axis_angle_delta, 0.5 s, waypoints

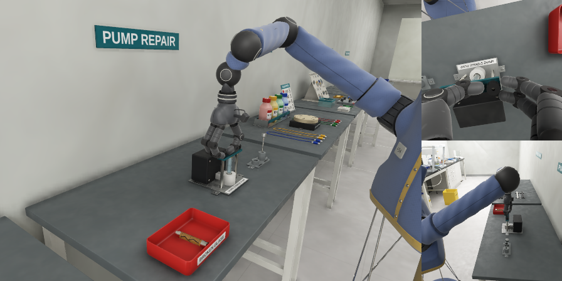R 737 1 949, 0 1 -100, 67 74 0, 28, tips 0 -26 158, 15 25 160, -15 25 160. Camera 715 891 1289, 7 -95 -31, -99 -9 4

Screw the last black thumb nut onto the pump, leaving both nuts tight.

position: 0.3 -0.1 0.1; rotation: 0.00 -0.01 1.00 56.0; gripper: 2.7; thumb: 0.0 0.0 0.0; index: 0.0 0.0 0.0; middle: 0.0 -0.1 0.0
